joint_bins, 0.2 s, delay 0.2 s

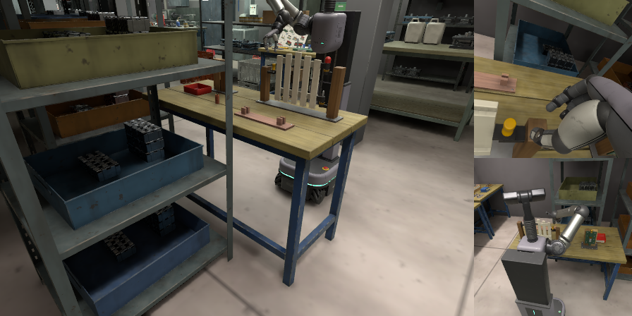R joints 139 32 43 116 73 50 -54, 533 -54 1079, 20 37 -91, 87 -50 -1, 16, tips 13 19 104, 12 59 105, 6 36 62, -8 34 55. Torso joints 809. Base. Camera 1838 916 1273, -65 -60 -46, -68 73 1

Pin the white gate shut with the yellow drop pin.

128 129 128 129 128 128 128 53 128 128 128 128 128 128 128 128 128 128 128 128 128 128 128 128
